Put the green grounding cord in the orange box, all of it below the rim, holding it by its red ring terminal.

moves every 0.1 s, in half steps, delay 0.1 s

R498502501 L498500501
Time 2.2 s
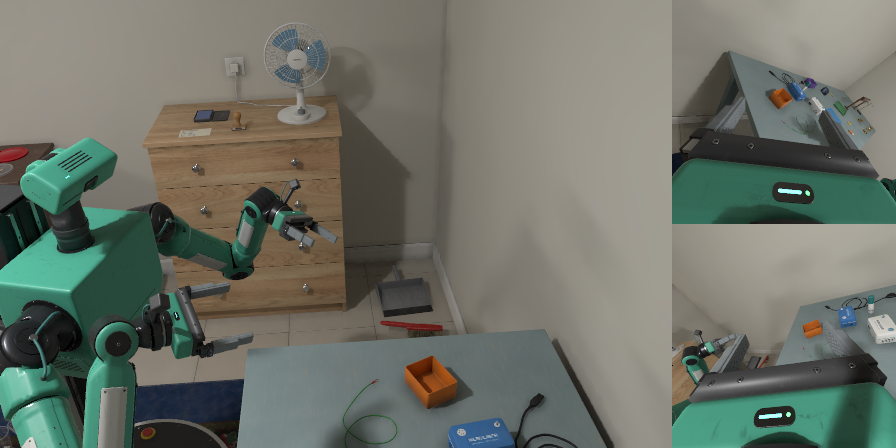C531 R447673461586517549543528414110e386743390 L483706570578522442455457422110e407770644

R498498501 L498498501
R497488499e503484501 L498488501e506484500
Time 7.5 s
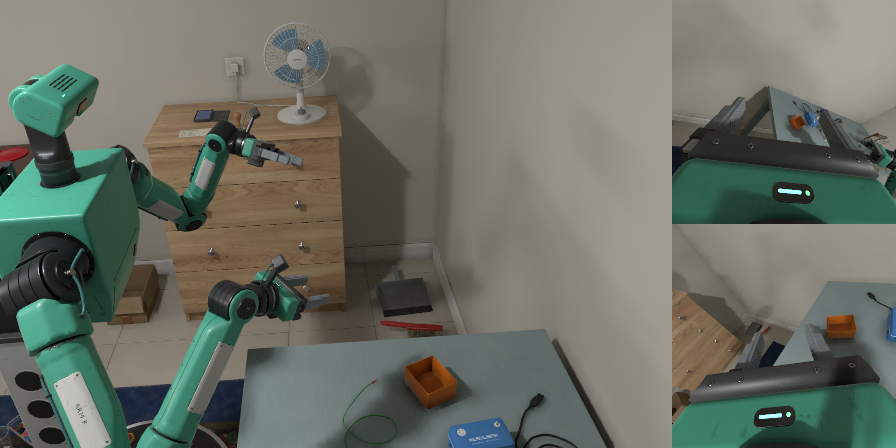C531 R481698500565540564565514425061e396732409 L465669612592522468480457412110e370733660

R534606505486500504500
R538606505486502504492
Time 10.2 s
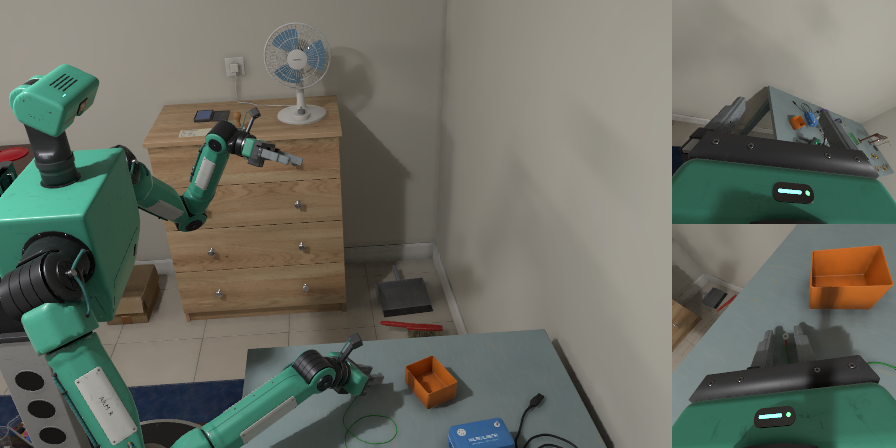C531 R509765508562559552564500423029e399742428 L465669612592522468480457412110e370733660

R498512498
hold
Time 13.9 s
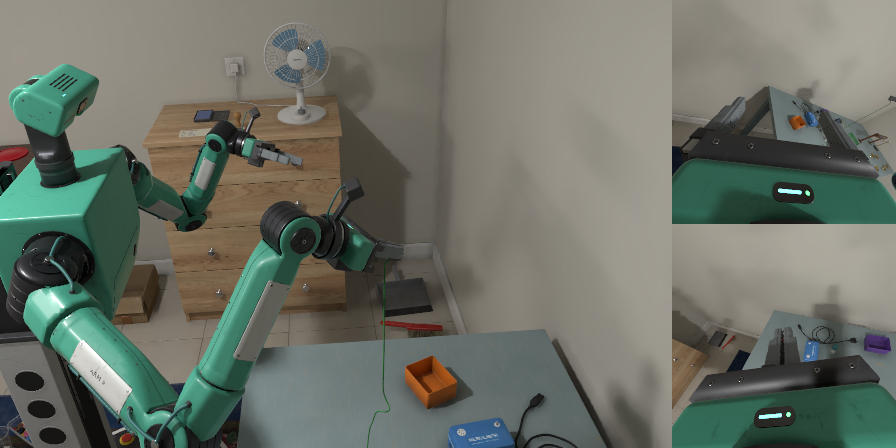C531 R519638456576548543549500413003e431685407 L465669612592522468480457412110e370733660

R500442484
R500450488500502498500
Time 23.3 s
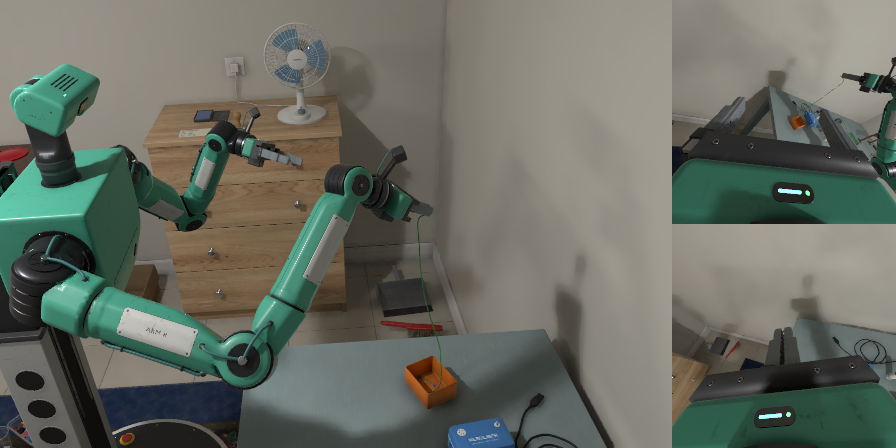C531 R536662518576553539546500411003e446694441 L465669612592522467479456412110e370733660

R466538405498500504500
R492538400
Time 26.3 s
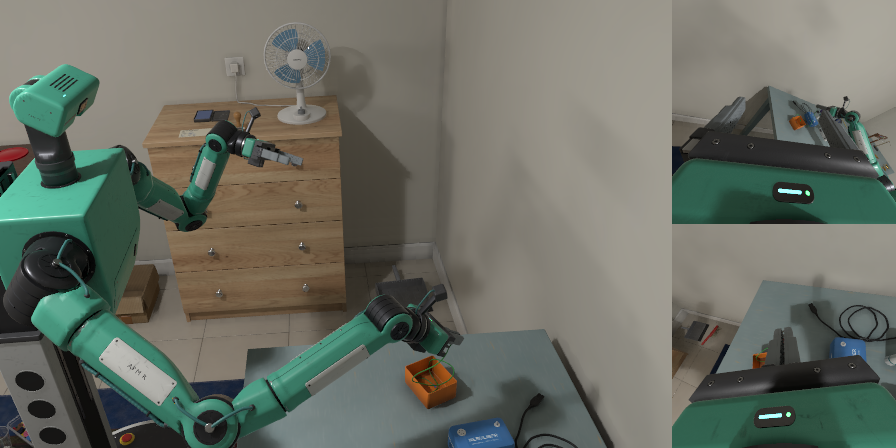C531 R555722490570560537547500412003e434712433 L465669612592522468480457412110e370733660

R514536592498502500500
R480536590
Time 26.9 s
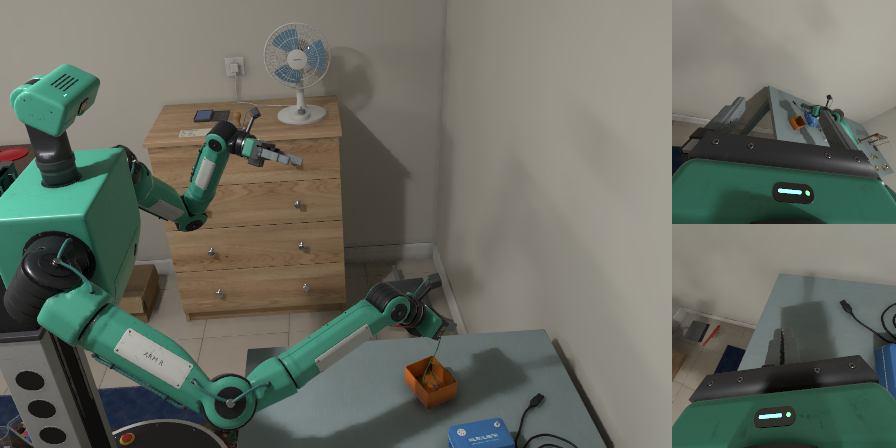C531 R552734514570561536546500411003e436718447 L465669612592522467479456412110e370733660

R442524487500498502500
R478510494
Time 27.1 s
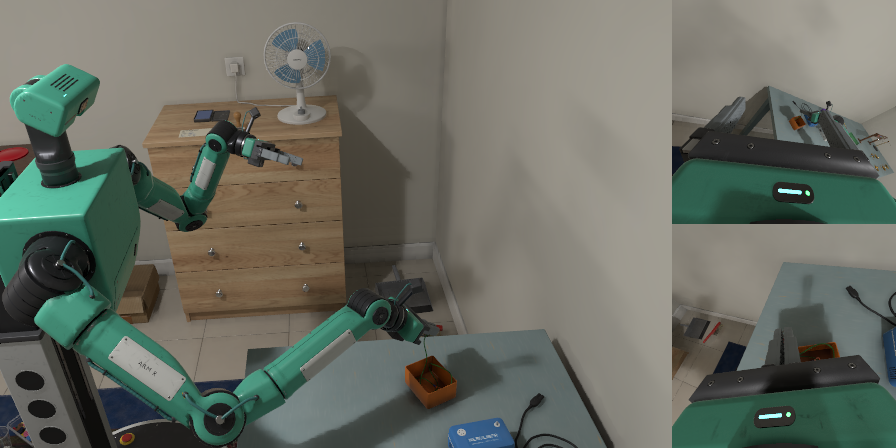C531 R541739514570562536546500411003e428725441 L464669612592522467479457412110e370733660

hold
hold
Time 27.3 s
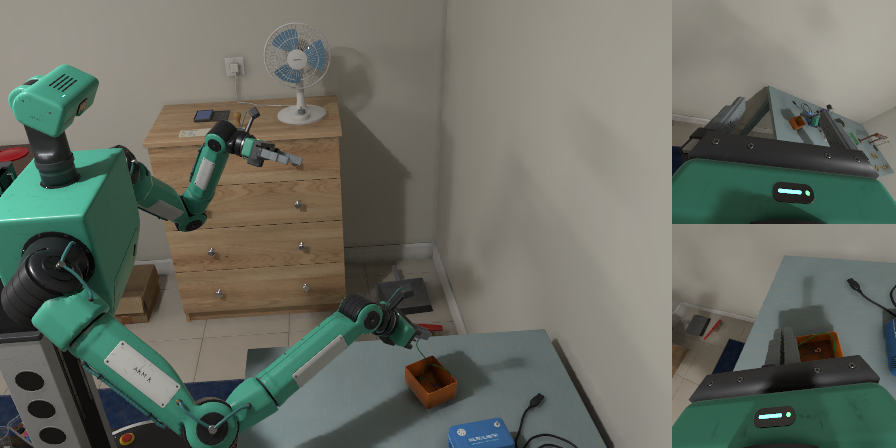C531 R540739514570562537546500411003e428725441 L464669612592522468479457412110e370733660

hold
hold
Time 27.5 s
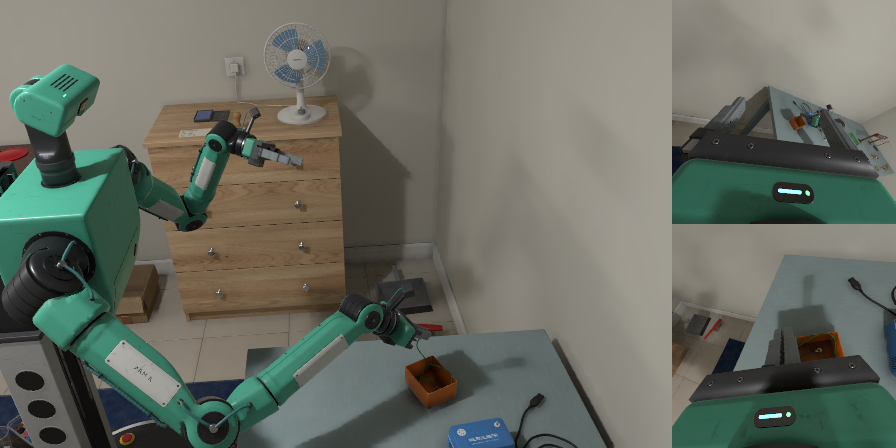C531 R540739514569562536547500411003e428725441 L465669612592522468480457412110e370733660

R500498496
hold
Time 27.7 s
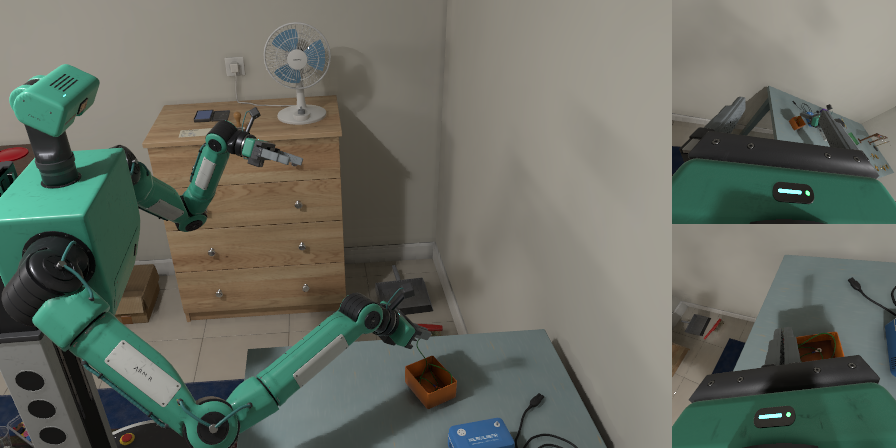C531 R540739514569562536547500411003e428725441 L465669612592522468479457412110e370733660

hold
hold
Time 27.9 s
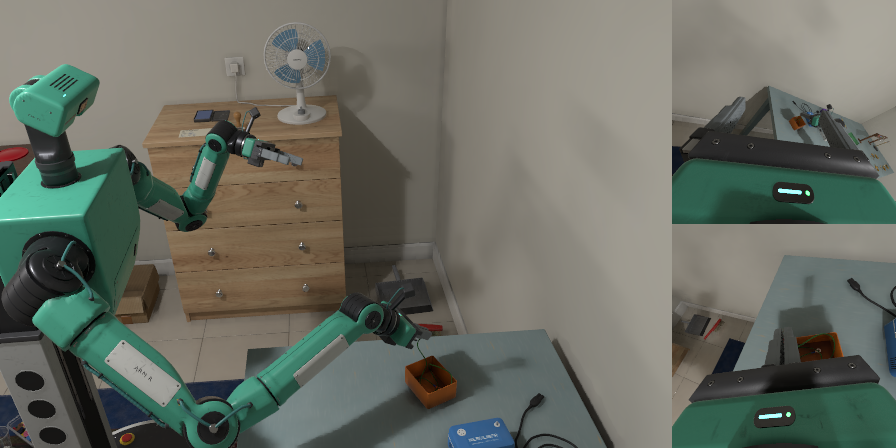C531 R540739514569562536547500411003e428725441 L465669612592522468480457412110e370733660

R475516469
R457532437498500502500
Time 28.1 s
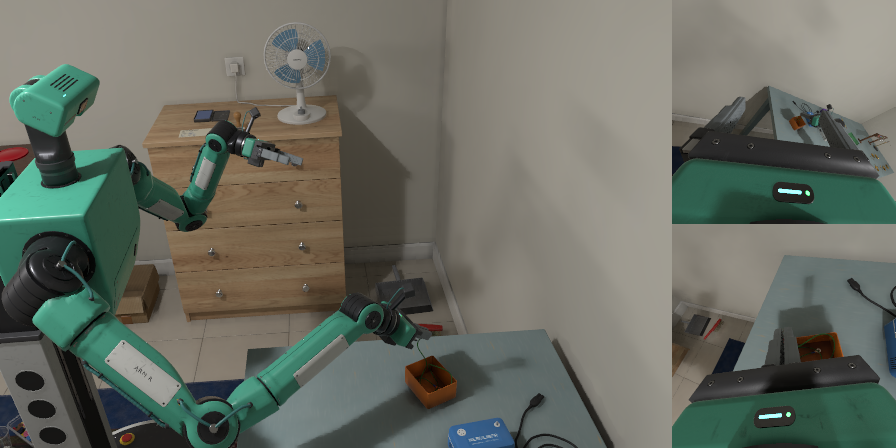C531 R540739513569562537547500412003e428725441 L465669612592522468480457412110e370733660

R472542419
R506542426500500504500
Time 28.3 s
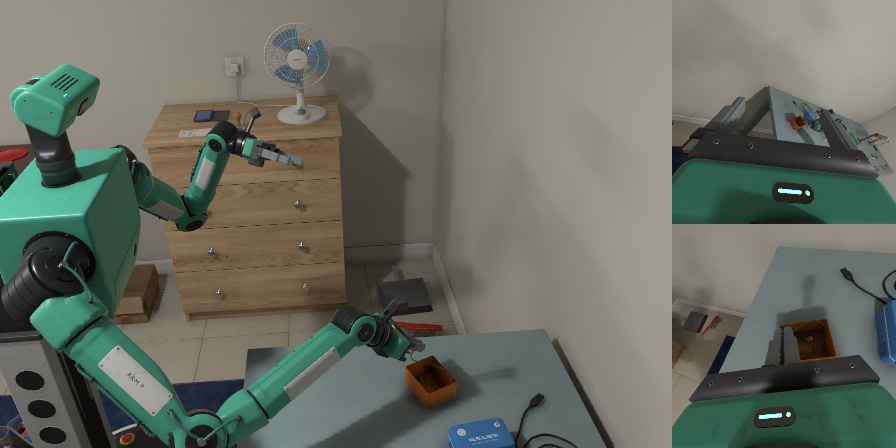C531 R535744503569563536546500411003e422727432 L464669612592522467479457412110e370733660

R539542459498500504500
R554536497498500504500
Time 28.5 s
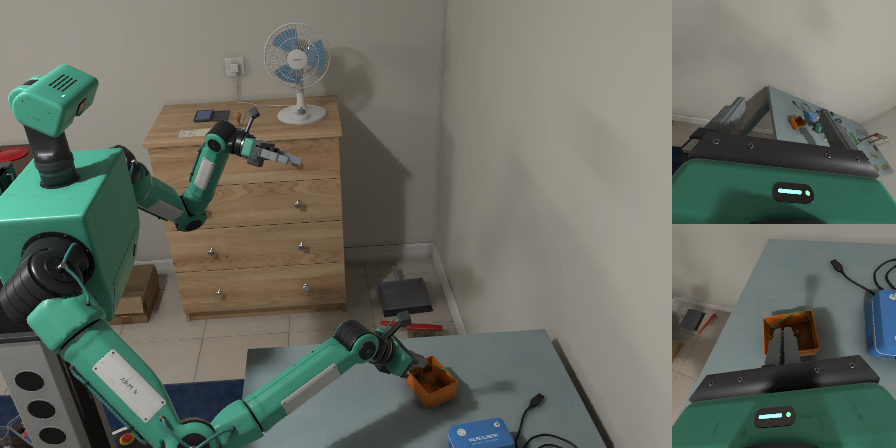C531 R539749498568564536546500411003e423726431 L464669612592522468480457412110e370733660

R541534523498500504500
R521536530
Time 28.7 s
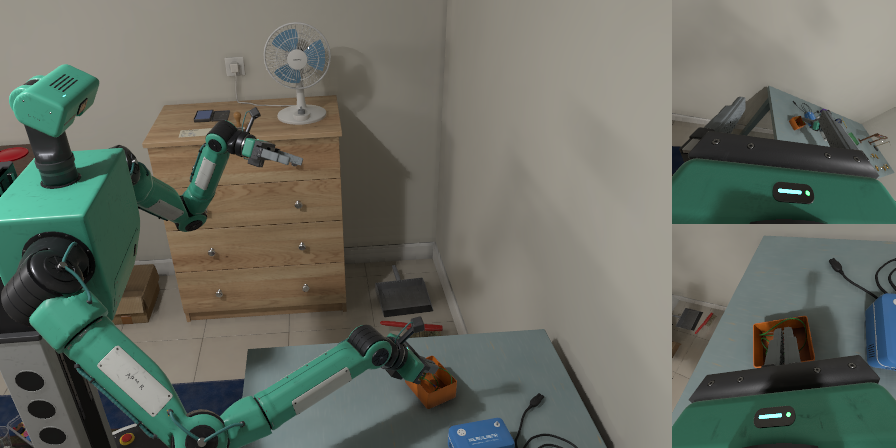C531 R544752500567566536547501412003e426725436 L465669612592522468480457412110e370733660

R506534520498500502500
R500532508498500502500
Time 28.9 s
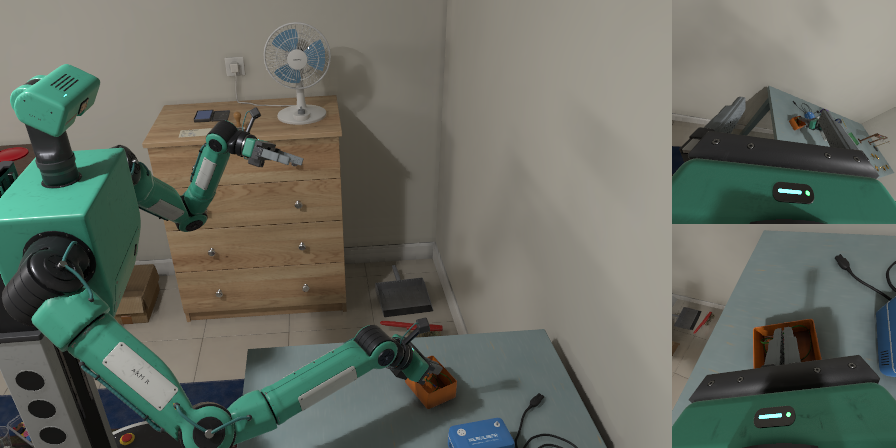C531 R545756502566566535547500412003e427725439 L465669612592522468480457412110e370733660

R500530500498500504500
R498528500
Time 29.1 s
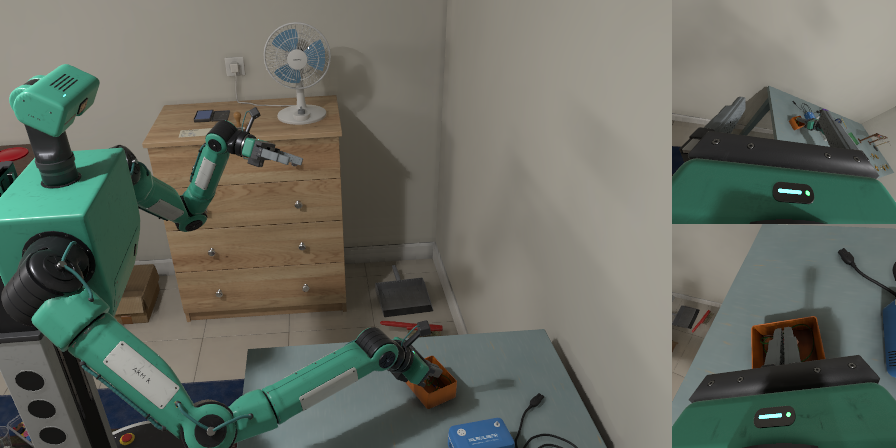C531 R545759502566567534547500411003e427726440 L465669612592522468479457412110e370733660

R498516500
hold
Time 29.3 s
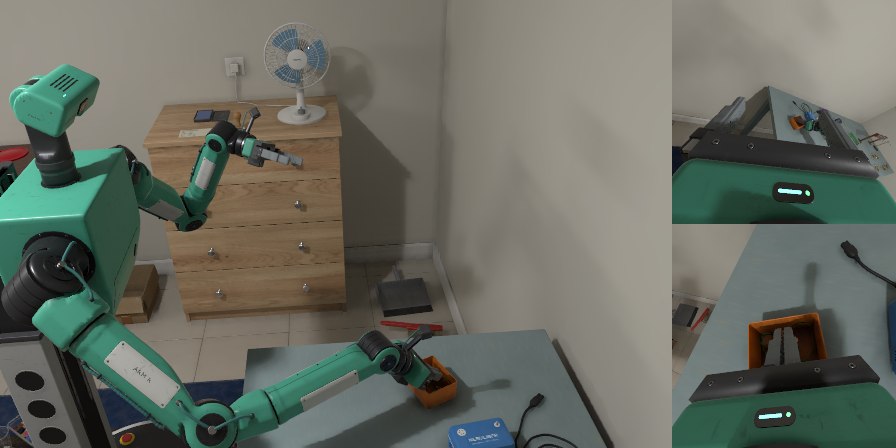C531 R545761503565568534547500412003e427726441 L465669612592522468480457412110e370733660

hold
hold
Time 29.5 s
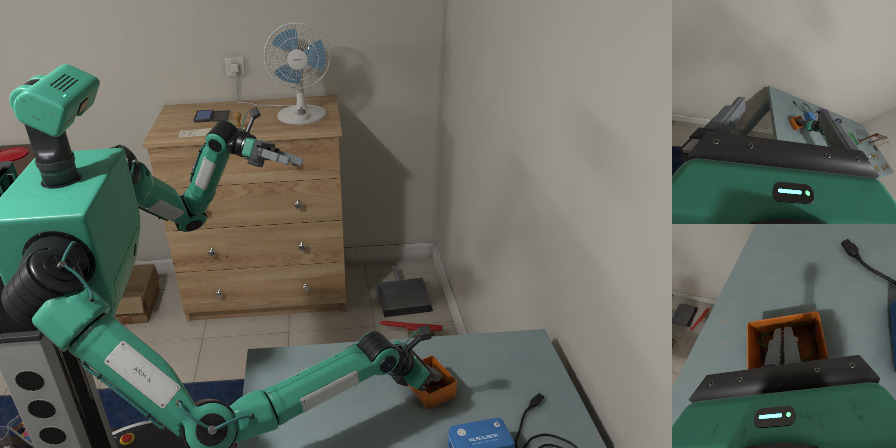C531 R545761503565568534547500412003e427726441 L465669612592522468480457412110e370733660

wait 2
R500502500
hold
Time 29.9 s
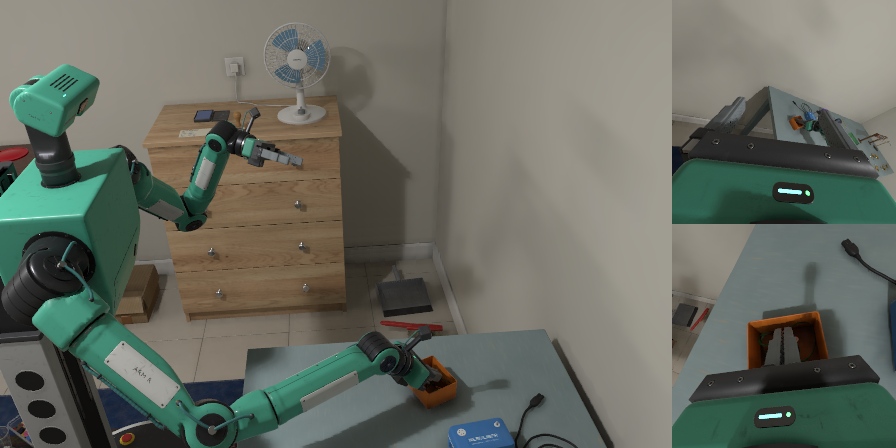C531 R545762503565568534547500412003e427726441 L465669612592522468480457412110e370733660

hold
R498500500
hold
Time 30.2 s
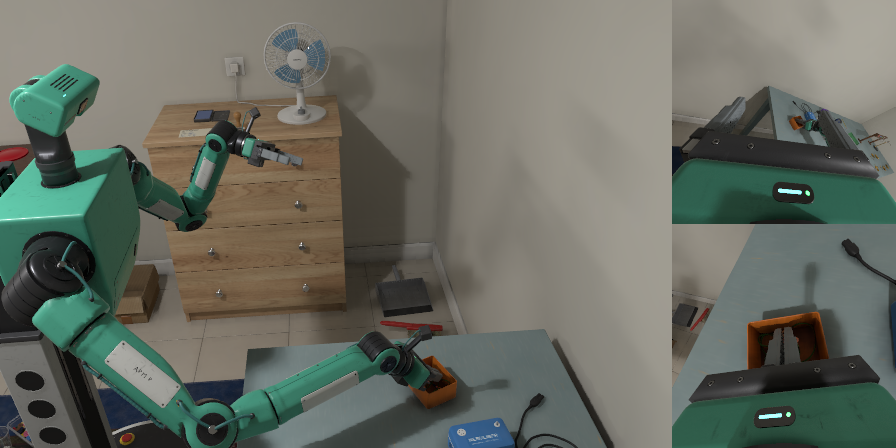C531 R545762503565568534547500412003e427726441 L465669612592522468480457412110e370733660

R498500500498500500513
hold
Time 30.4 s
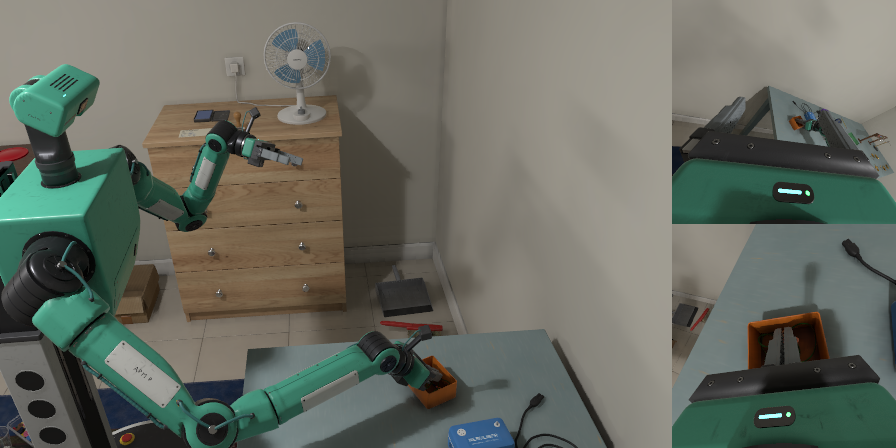C531 R545762503565568534547500412013e428726441 L465669612592522468480457412110e370733660

hold
R498500498
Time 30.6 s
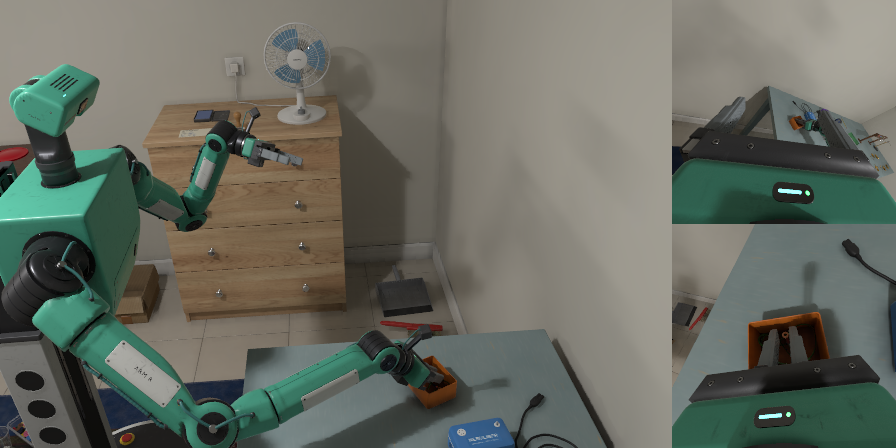C531 R545762503565568534547500412016e428726441 L465669612592522468480457412110e370733660

R498496498
R496488496502500498500
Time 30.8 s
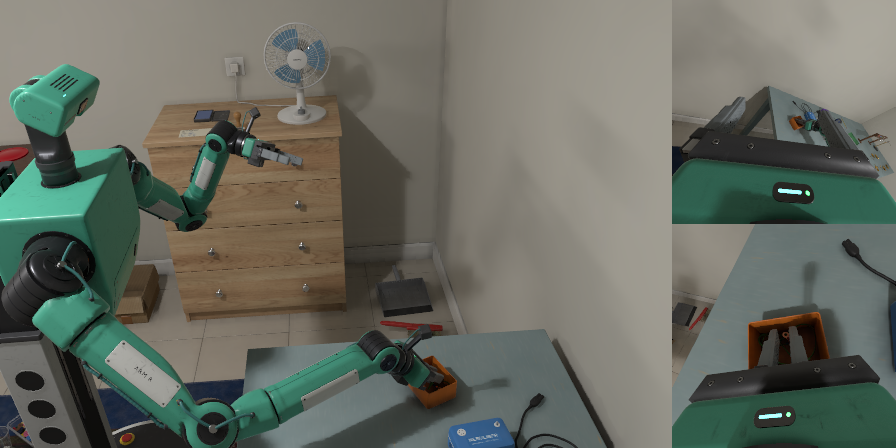C531 R545761503565568534547500412016e428726441 L465669612592522468480457412110e370733660

R492470496
R486454492502500496500
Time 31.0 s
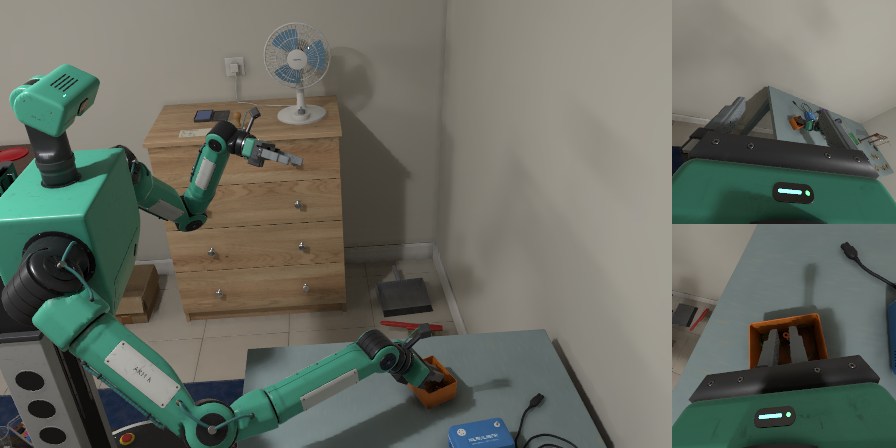C531 R545758502565568534546500411016e427726440 L465669612592522467480457412110e370733660

R478438488504500494534
R466432483504500494500
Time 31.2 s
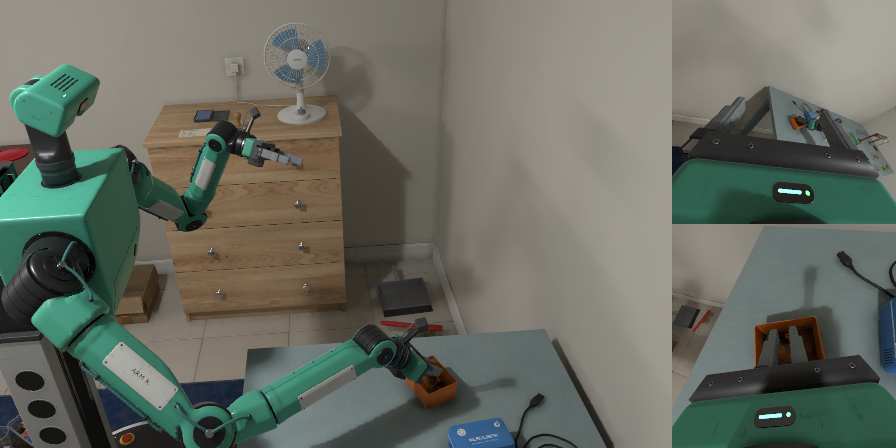C531 R543752501567566535546500411024e426725436 L465669612592522467479457412110e370733660

R456430479504500492540
R449434473504500492537
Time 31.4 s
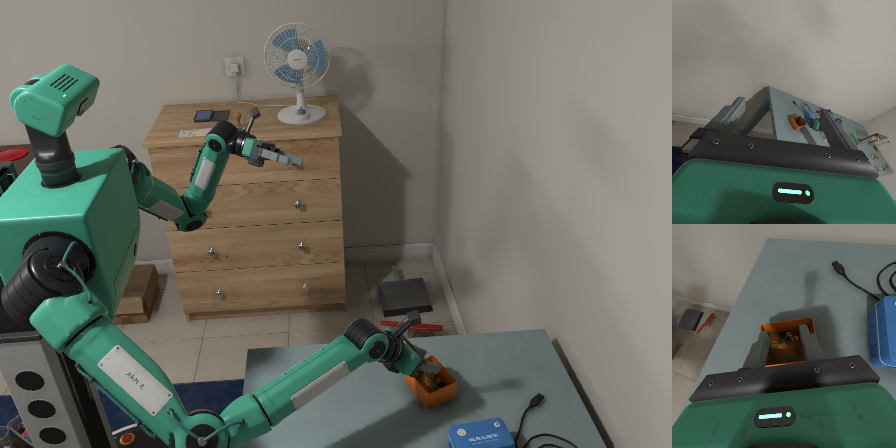C531 R538744499569563536546500411064e423725431 L465669612592522467479457412110e370733660

R449442473504500494540
R453450475504500494523
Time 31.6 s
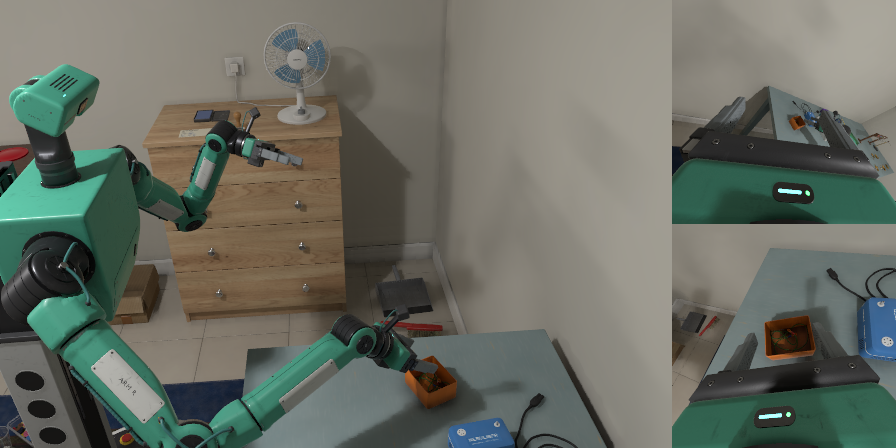C531 R533737496570561536546500411103e420725425 L465669612592522467479457412110e370733660

R462464481502500496507
R474476487502500498500
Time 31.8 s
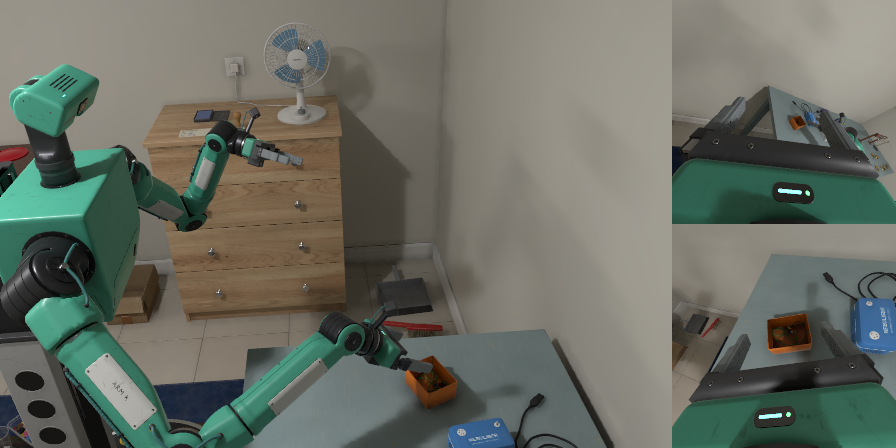C531 R529733494571559537546500411110e417725422 L465669612592522467479457412110e370733660

R486488494
R494498498
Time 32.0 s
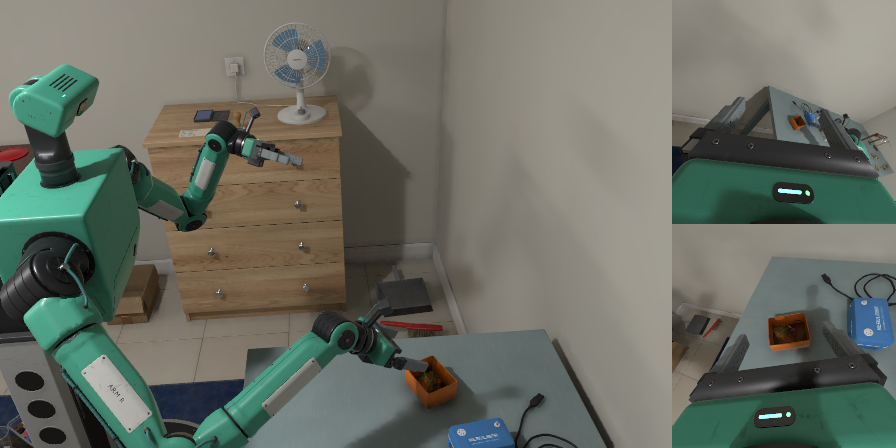C531 R527731493572559537546500411110e416725420 L465669612592522468479457412110e370733660

hold
hold
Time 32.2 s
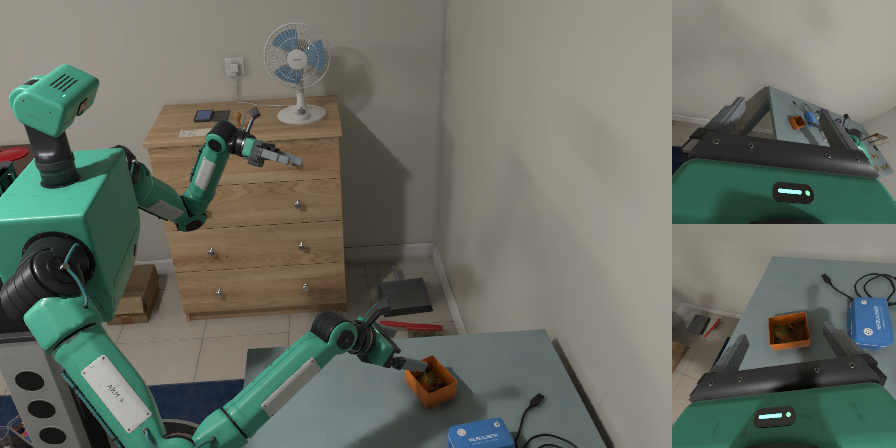C531 R527731493572559537546500411110e416725420 L465669612592522468480457412110e370733660

hold
R498500500500500498500
hold
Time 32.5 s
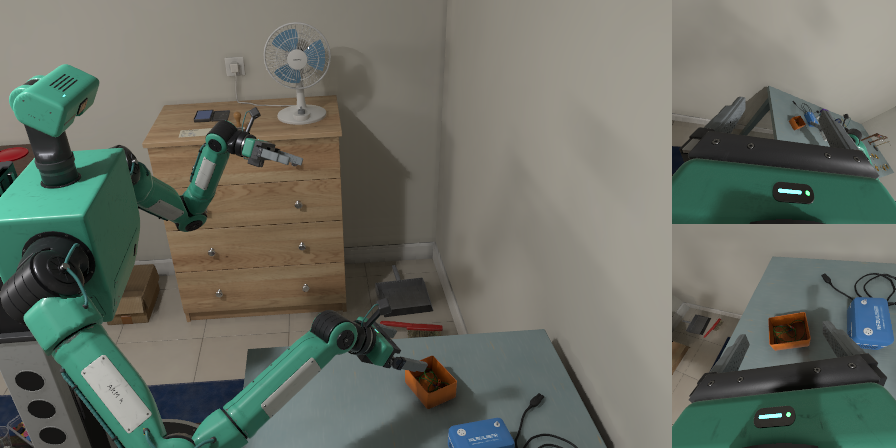C531 R527731493572559537546500411110e416725420 L465669612592522468480457412110e370733660

hold
hold
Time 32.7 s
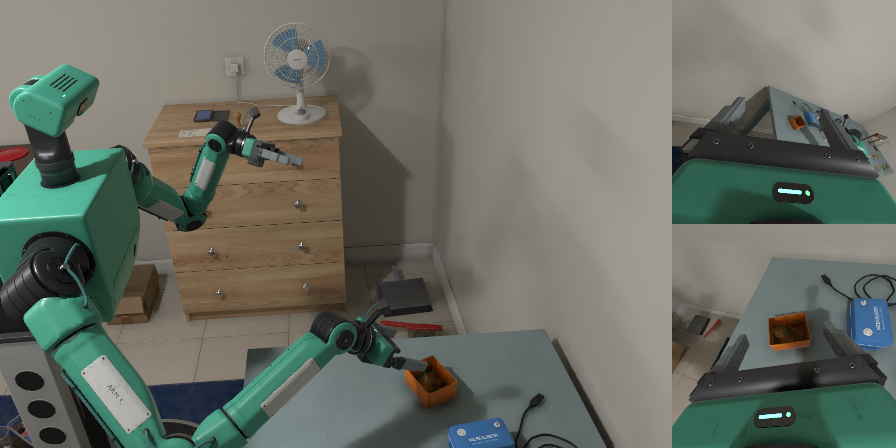C531 R527731494572559537546500411110e416725420 L465669612592522468480457412110e370733660

hold
hold
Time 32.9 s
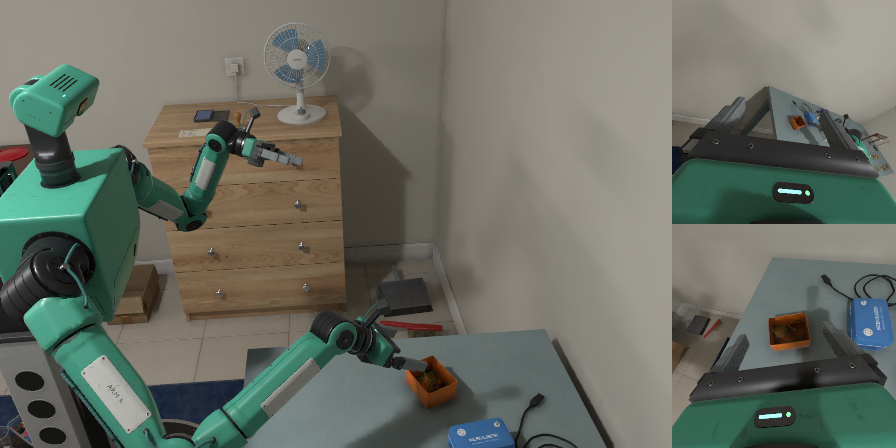C531 R527731494572559537546500411110e416725420 L465669612592522468480457412110e370733660

hold
hold
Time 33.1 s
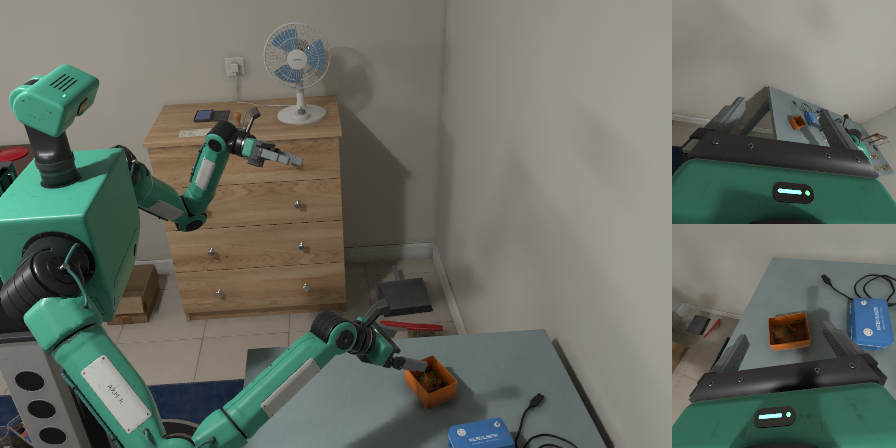C531 R527731494572559537546500411110e416725420 L465669612592522468480457412110e370733660

hold
hold
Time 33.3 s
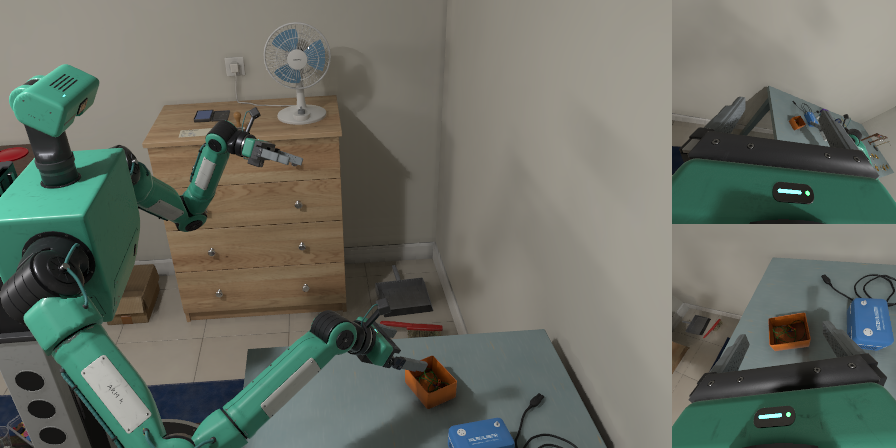C531 R527731494572559537546500411110e416725420 L465669612592522468480457412110e370733660

done
